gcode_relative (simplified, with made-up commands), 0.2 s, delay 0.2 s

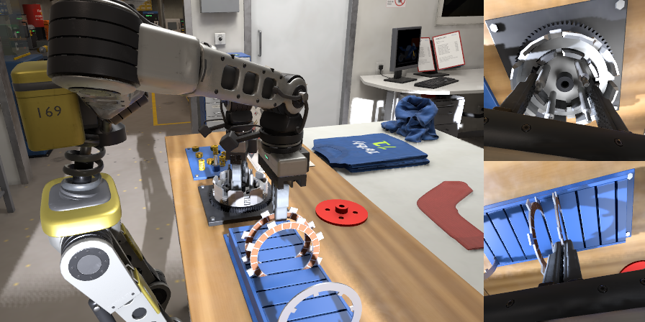R 275 -416 139, 0 0 -100, 18 98 0, 2. L 331 -114 67, 0 0 -100, 54 84 0, 74. Base. Camera -13 -915 468, 37 85 -37, 91 -41 -2

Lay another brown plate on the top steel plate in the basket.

T1 G91 G1 X0.1 Y0.0 Z2.0 A0.0 B0.0 C0.0 S0.3
T2 G91 G1 X0.0 Y-0.1 Z14.5
